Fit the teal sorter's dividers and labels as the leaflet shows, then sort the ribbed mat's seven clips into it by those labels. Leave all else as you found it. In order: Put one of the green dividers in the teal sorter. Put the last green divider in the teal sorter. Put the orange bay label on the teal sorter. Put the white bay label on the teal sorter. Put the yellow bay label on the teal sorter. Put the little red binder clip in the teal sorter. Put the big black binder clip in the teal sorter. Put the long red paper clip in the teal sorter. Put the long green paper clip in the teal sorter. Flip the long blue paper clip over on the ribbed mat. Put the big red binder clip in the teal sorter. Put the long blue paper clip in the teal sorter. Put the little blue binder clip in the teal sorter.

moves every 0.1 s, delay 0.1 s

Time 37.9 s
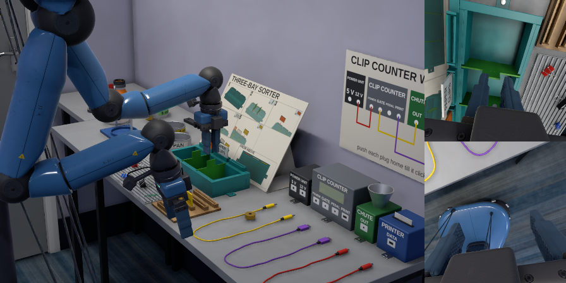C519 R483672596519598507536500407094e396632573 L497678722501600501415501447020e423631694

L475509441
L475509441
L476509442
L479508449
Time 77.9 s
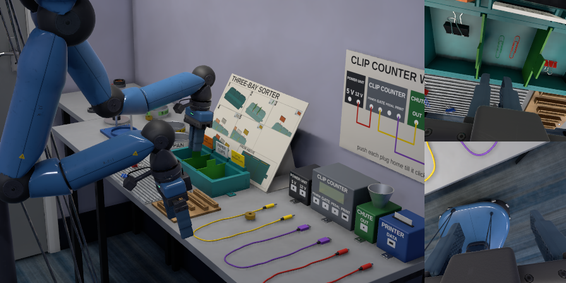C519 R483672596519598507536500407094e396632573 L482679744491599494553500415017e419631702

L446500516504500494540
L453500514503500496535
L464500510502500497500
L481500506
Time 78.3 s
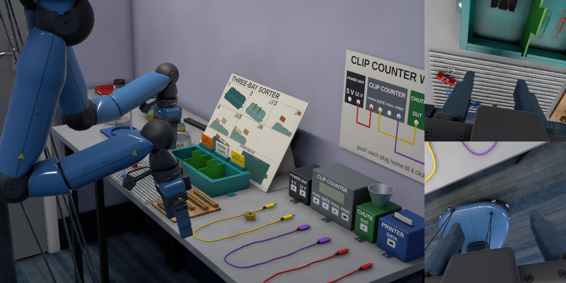C519 R482672596520598507536500407094e396632573 L460679750499600499553500415070e404636695

L495500502501500500500
hold
hold
L488506506500507500486
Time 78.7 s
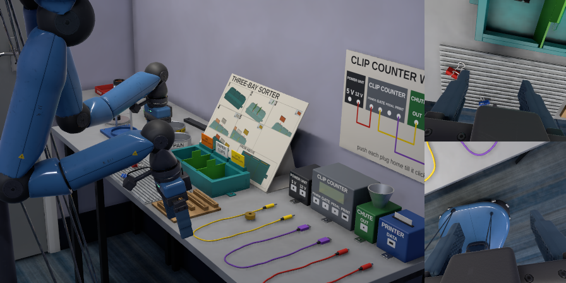C519 R483672596519598507536500407094e396632573 L457679751500600500553500415070e403637695

L475511513500515500500
L467515517500520500500
L463517520500523500500
L467516517500521500500
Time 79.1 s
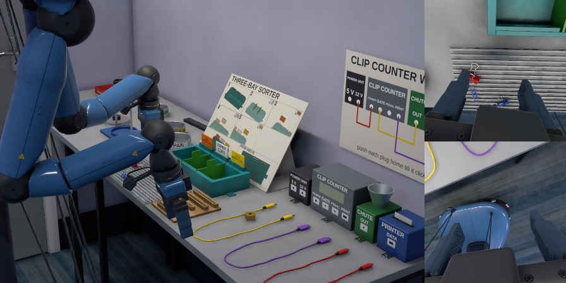C519 R483672596520598507536500407094e396632573 L446685757500600500530500405057e398637694

L475511513501516500500
L486506507501509501500
hold
hold
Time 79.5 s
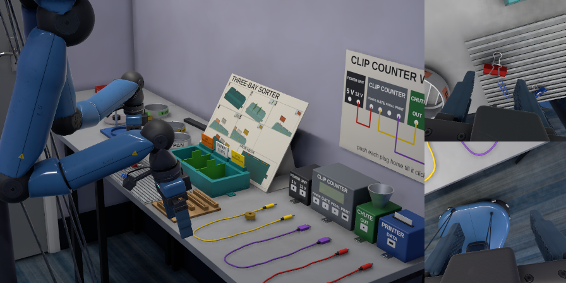C519 R483672596520598507536500407094e396632573 L437689762500600500511500401056e397638693

hold
L500513500500498500500
L500527500500497500500
L499527500
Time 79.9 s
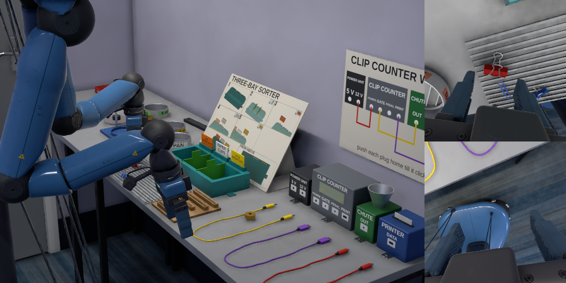C519 R483672596520598507536500407094e396632573 L437693762500600500513500401056e396638693

L500520500500499500500
L500511499
L500503499
hold
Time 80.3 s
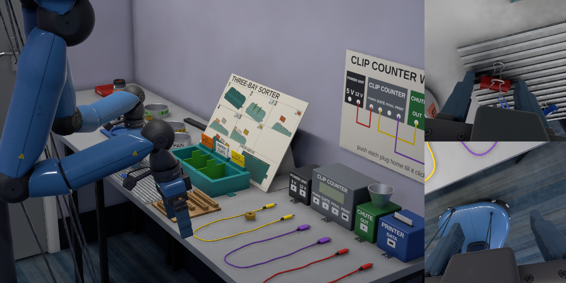C519 R483672597520598507536500407094e396632573 L437701762500600500514500401056e396638693

L500500500500500500482
hold
hold
hold
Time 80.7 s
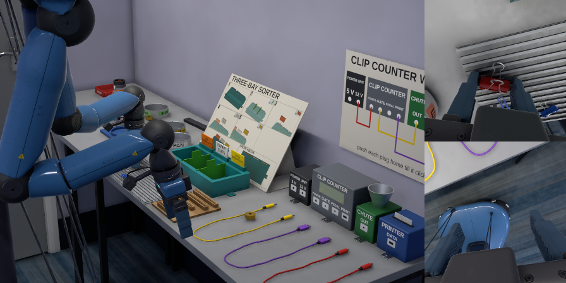C519 R483672596520598507536500407094e396632573 L437701761500600500514500401040e396638693

hold
hold
L500487500
L500474500
L500471500
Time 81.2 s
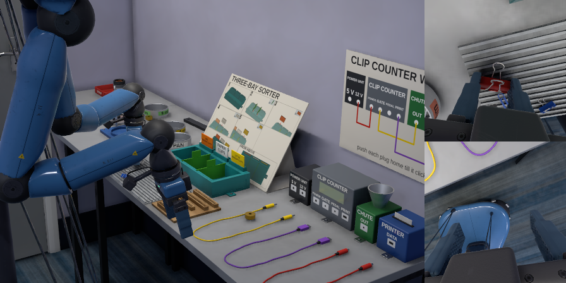C519 R483672597520598507536500407094e396632573 L437695762500600500514500401040e396638693

L500475500
L500486500
L500496500
hold
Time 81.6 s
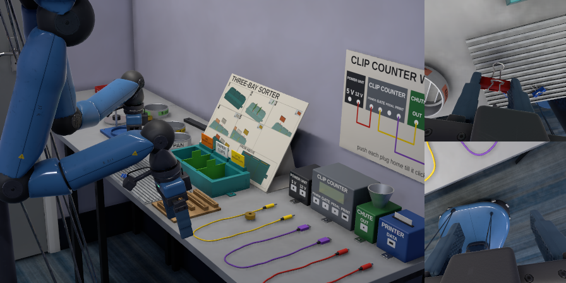C519 R483672596520598507536500407094e396632573 L437688762500600500514500401040e397638693

hold
L517495498500494500500
L536490496500488500500
L548488495500485500500
L554487494500483500500
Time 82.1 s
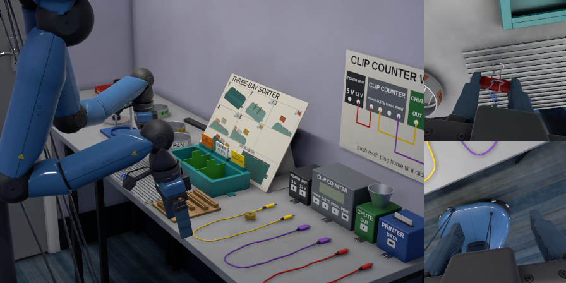C519 R482672596520598507536500407094e396632573 L450685760499600500529500404040e402636698

L557487494500482499500
L553491494500484499500
L539501496500488500500
L524512497500493499500
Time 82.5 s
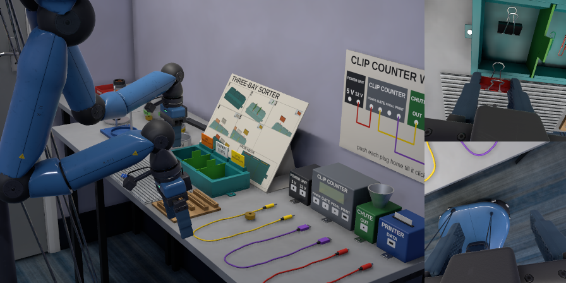C519 R483672596519598507536500407094e396632573 L473682758499600500551501414040e414632704

L511528499500497499500
L502540500
L499537500
L499527500500500499507
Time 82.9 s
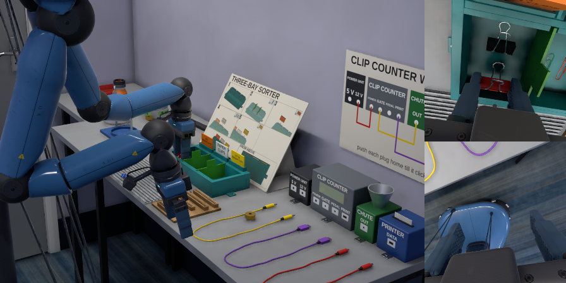C519 R483672596520598507536500407094e396632573 L476697757500600500553500415040e416632705

L499514500
hold
hold
hold
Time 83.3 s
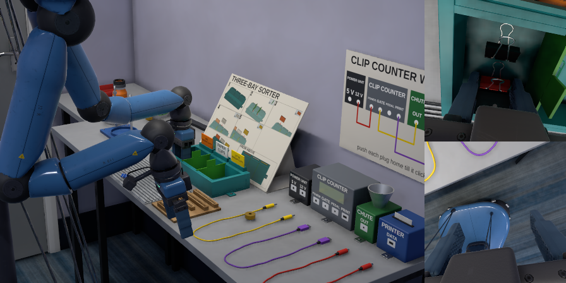C519 R483672596520598507536500407094e396632573 L475700757500600500553500415047e416632705

hold
hold
hold
L500488500
L500474500
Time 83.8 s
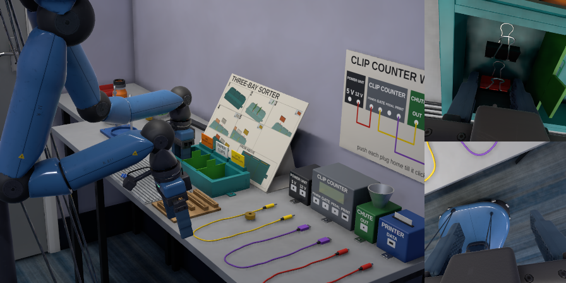C519 R483672597519598507536500407094e396632573 L475698757500600500553500415047e416632705

L500465500
L498462500
L492469499499500502500
L484482498498500504500
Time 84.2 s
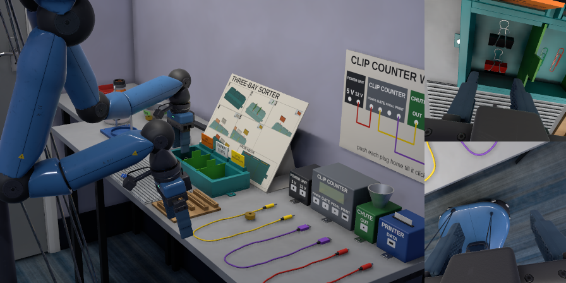C519 R483672596520598507536500407094e396632573 L474683757500600500553500415047e415632704

L468496498496500506500
L454506497495500507500
L447512496495500507500
L445513496496500508500
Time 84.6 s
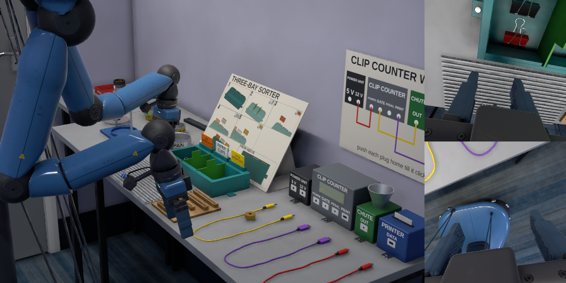C519 R483672597519598507536500407094e396632573 L456684756490599493553499415047e408635701

L444514496496500508500
L446514497495500508500
L454512498496500507500
L465509498497500505500
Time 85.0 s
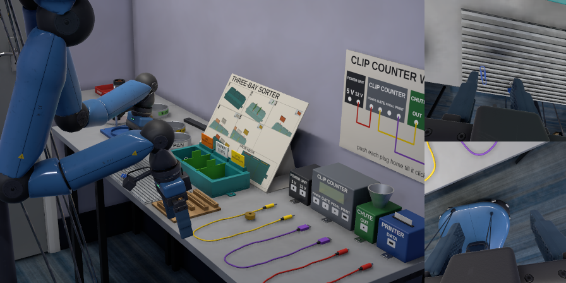C519 R483672596520598507536500407094e396632573 L432690754480597487553500415047e400637696

L481505499
L494502500500500502500
hold
hold
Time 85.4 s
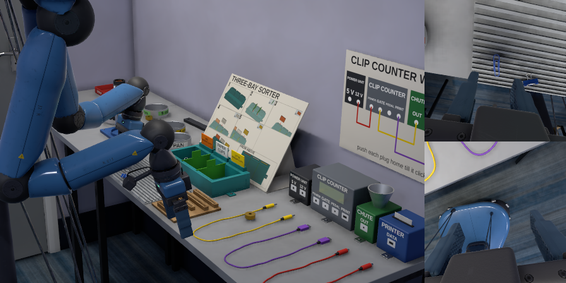C519 R483672596520598507536500407094e396632573 L427692754477596485553500415047e398637695

L497509497497500505474
L492519495493500510500
L493519496495500508500
L497515497498500504500
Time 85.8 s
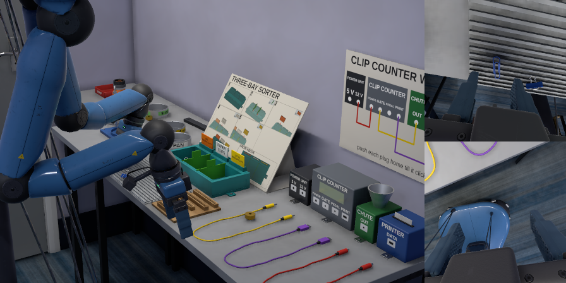C519 R483672596520598507536500407094e396632573 L425698752467592479554500416034e401636698

L499509499499500502500
L499504500
hold
hold
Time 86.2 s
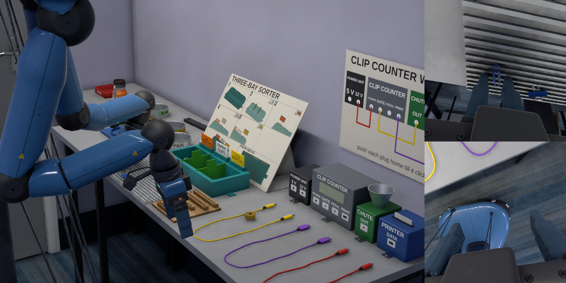C519 R483672596520598507536500407094e396632573 L425701752465591478554500416021e401636699

hold
L500500500500500500489
hold
hold
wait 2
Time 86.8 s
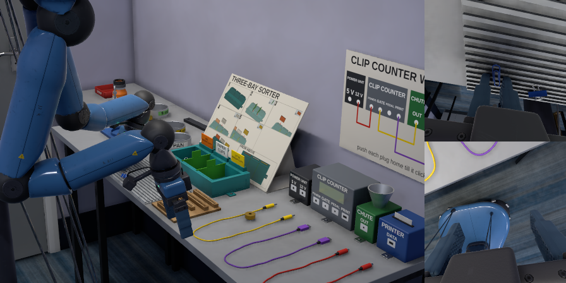C519 R483672596520598507536500407094e396632573 L425701752465591478554500416010e401636699

hold
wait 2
L503481502504500493500
L506465503508500488500
L503474501506500491500
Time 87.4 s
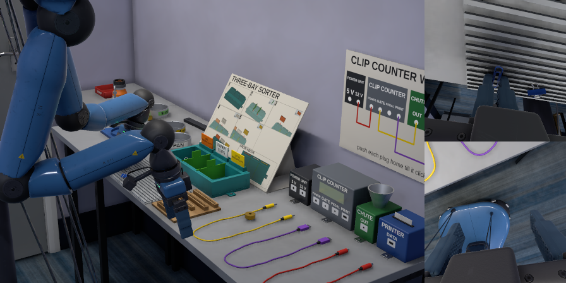C519 R483672597519598507536500407094e396632573 L426695753472594482554500416010e398637695

L500491500
hold
hold
hold
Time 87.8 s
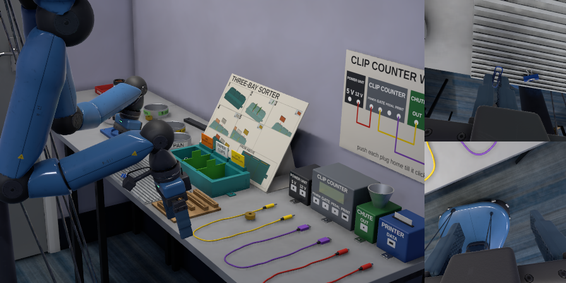C519 R483672596520598507536500407094e396632573 L426691753477596485554500416010e397637694

hold
L518495496501500499500
L537491492502500497500
L549489489502501496500
